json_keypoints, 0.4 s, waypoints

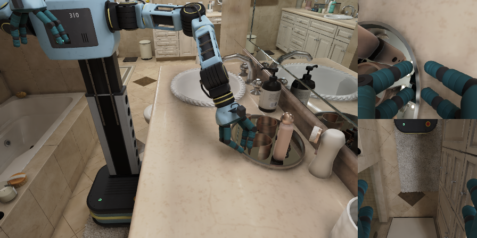R 345 16 1288, 0 0 -100, 0 100 0, 112, tips 19 -66 131, 19 66 131, -19 66 131, -19 -66 131. L 538 607 998, 40 35 -85, 34 -92 -21, 12, tips 19 15 130, 19 -13 129, -19 -12 129, -19 12 129. Camera 1031 431 1420, -84 -1 -54, 1 100 -5
{"right": {"points": [345.1, 16.2, 1407.7, 345.3, -49.9, 1287.8, 345.4, 81.8, 1287.5], "thumb": [18.6, -65.8, 131.2], "index": [18.6, 65.7, 131.2], "middle": [-18.6, 65.7, 131.2], "ring": [-18.6, -65.7, 131.2]}, "left": {"points": [489.6, 565.4, 1099.9, 543.4, 592.2, 994.9, 532.5, 621.6, 1001.7], "thumb": [18.6, 15.4, 129.6], "index": [18.6, -12.9, 129.0], "middle": [-18.6, -11.9, 129.3], "ring": [-18.6, 12.4, 129.1]}}

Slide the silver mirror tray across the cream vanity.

{"right": {"points": [345.2, 16.2, 1407.8, 345.3, -49.8, 1287.8, 345.4, 81.9, 1287.7]}, "left": {"points": [489.0, 567.2, 1087.9, 544.1, 590.3, 981.9, 530.2, 626.8, 990.2], "thumb": [18.6, 18.5, 130.4], "index": [18.6, -18.3, 130.6], "middle": [-18.6, -17.7, 130.9], "ring": [-18.6, 18.2, 130.8]}}
